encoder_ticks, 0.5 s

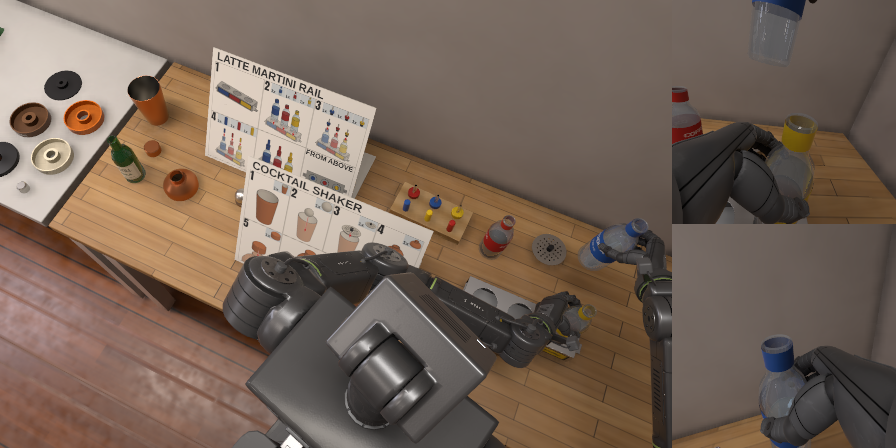R joints 40 49 -32 112 54 -56 76, 580 -161 350, 20 74 -64, 97 -26 -1, 48, tips 13 14 104, 17 74 107, 3 75 106, -11 73 102, -23 74 92. L joints 43 -7 -83 76 -15 -68 140, 505 -217 145, 38 -66 -64, -87 -50 0, 48, tips 12 -9 105, 18 -69 105, 4 -71 106, -11 -69 102, -23 -66 92. Torso joints 834. Base. Camera -36 -21 1243, 32 27 -91, 64 -77 0
2502,2605,1686,3325,2663,1407,2910,48,13,14,104,17,74,107,3,75,106,-11,73,102,-23,74,92,2534,1966,1105,2907,1873,1276,3643,48,12,-9,105,18,-69,105,4,-71,106,-11,-69,102,-23,-66,92,834,0,0,2048

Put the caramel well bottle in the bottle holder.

2503,2606,1687,3326,2663,1405,2911,33,14,42,96,17,68,107,5,58,103,-10,69,102,-23,73,92,2536,1963,1086,2884,1870,1291,3667,34,14,-41,97,17,-52,102,5,-60,104,-10,-65,102,-23,-65,92,834,0,0,2048
